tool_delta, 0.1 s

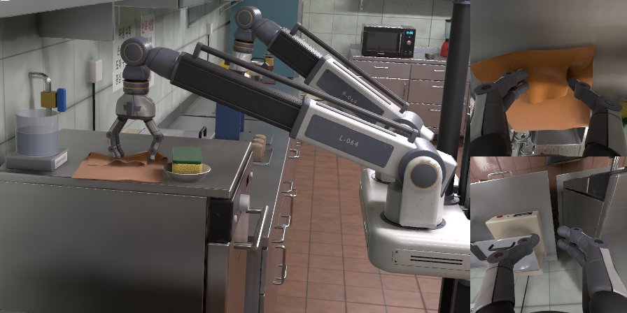R 14 379 2085, -12 99 2, -20 0 -98, 28, tips 0 -23 146, 12 22 147, -12 22 147. L -218 440 1668, -1 100 0, 97 1 -23, 63, tips 0 40 145, 12 -40 147, -12 -39 146. Camera 1632, 1 25 97, 100 -4 0

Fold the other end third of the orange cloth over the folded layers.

R500500500500500500501t500499500i500500500m500500500 L501501492500500500501t500500500i500500500m500500500
